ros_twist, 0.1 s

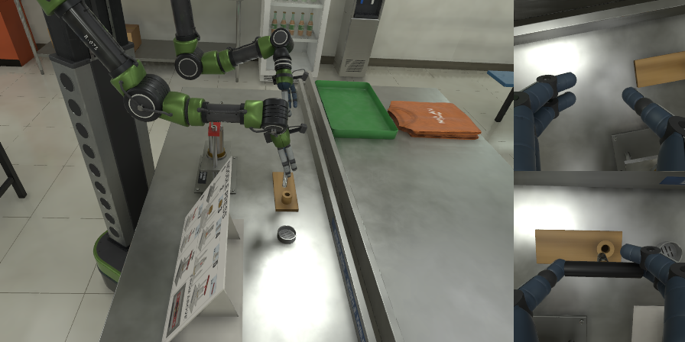R 592 114 173, 28 18 -94, 63 -78 4, 64, tips 0 -42 145, 12 30 145, -12 49 146. L 475 343 231, 28 9 -96, 30 -96 0, 48, tips 0 33 145, 12 -32 147, -12 -32 147. Base. Camera 934 -708 853, -38 68 -63, 85 52 5

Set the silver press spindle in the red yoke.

right_twist: {linear: {x: -0.180, y: -0.003, z: 0.157}, angular: {x: 0.15, y: 0.08, z: -0.02}}
right_gripper: {position: 0.049}
right_thumb: {thumb_x: 0.000, thumb_y: 0.000, thumb_z: 0.000}
right_index: {index_x: 0.000, index_y: 0.000, index_z: 0.000}
right_middle: {middle_x: 0.000, middle_y: 0.000, middle_z: 0.000}
left_twist: {linear: {x: 0.000, y: 0.000, z: 0.000}, angular: {x: 0.00, y: 0.00, z: 0.00}}
left_gripper: {position: 0.048}
left_thumb: {thumb_x: 0.000, thumb_y: 0.000, thumb_z: 0.000}
left_index: {index_x: 0.000, index_y: 0.000, index_z: 0.000}
left_middle: {middle_x: 0.000, middle_y: 0.000, middle_z: 0.000}
cmd_vel: {linear: {x: 0.000, y: 0.000}, angular: {z: 0.00}}
